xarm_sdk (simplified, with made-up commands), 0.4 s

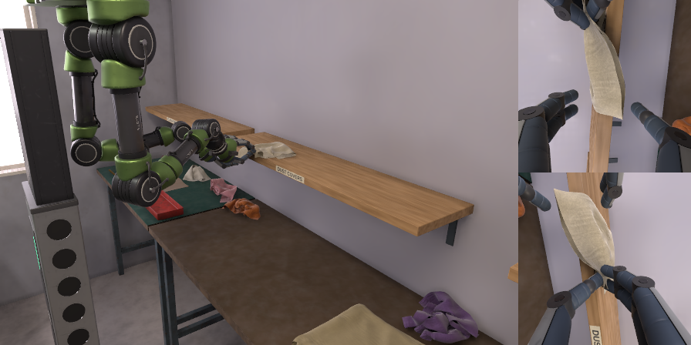R 572 -24 1179, 96 18 -21, 21 -2 98, 0, tips 0 -8 146, 12 3 147, -12 3 148. L 579 93 1145, 96 -26 -13, -14 0 -99, 74, tips 0 46 146, 12 -45 147, -12 -45 147. Base. Camera -216 -1269 1607, 52 79 -33, 83 -55 0
right.set_servo_cartesian([571.8, -24.3, 1179.0, 102.1, -3.0, 99.9])
right.set_gripper_position(0)
right.move_thumb(0.0, -7.7, 146.0)
right.move_index(11.5, 2.9, 147.1)
right.move_middle(-11.5, 3.2, 147.8)
left.set_servo_cartesian([579.2, 93.4, 1145.1, -97.7, -2.2, -105.0])
left.set_gripper_position(501)
left.move_thumb(0.0, 46.3, 145.6)
left.move_index(11.5, -44.9, 147.0)
left.move_middle(-11.5, -45.3, 146.8)
base.move(0.0, 0.0, 0.0)

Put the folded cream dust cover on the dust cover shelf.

right.set_servo_cartesian([571.3, -24.1, 1179.3, 102.0, -3.0, 99.9])
right.move_thumb(0.0, 11.1, 136.2)
right.move_index(11.5, -11.9, 139.4)
right.move_middle(-11.5, -12.9, 140.0)
left.set_servo_cartesian([590.7, 93.4, 1157.5, -97.8, -2.2, -105.0])
left.set_gripper_position(502)
left.move_thumb(0.0, 46.6, 145.6)
left.move_index(11.5, -45.2, 147.0)
left.move_middle(-11.5, -45.1, 146.8)
base.move(-0.2, 0.0, 0.0)
